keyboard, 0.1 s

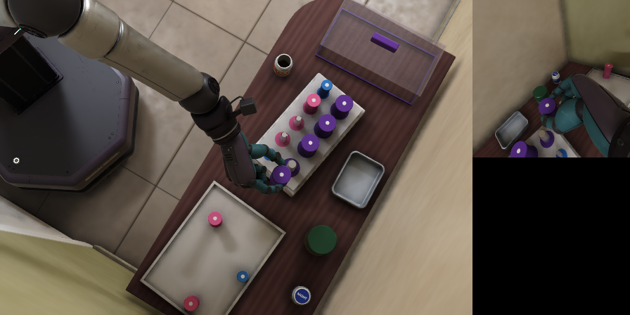R 89 1290 193, 76 64 -9, -12 0 -99, 19, tips 15 24 124, 15 70 125, 7 45 63, -10 42 56, -22 42 51. Base. Camera 1463, 0 98 17, 100 0 0

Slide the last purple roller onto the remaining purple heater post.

> d7 f3 w8 x15
